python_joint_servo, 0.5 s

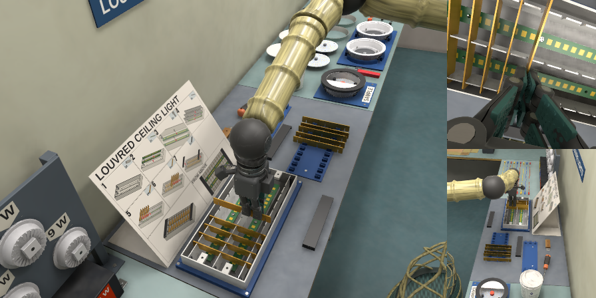R joints 100 8 69 91 100 70 -93, 703 180 84, 0 0 -100, -12 -99 0, 1. Torso joints 606. Camera 515 742 812, 31 -69 -66, -94 -34 -8
arm.servo_j([1.741, 0.142, 1.206, 1.590, 1.740, 1.229, -1.630])
arm.gripper.move(0.001)
torso.move(0.606)

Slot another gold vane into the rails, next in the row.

arm.servo_j([1.705, 0.132, 1.180, 1.575, 1.710, 1.198, -1.628])
arm.gripper.move(0.000)
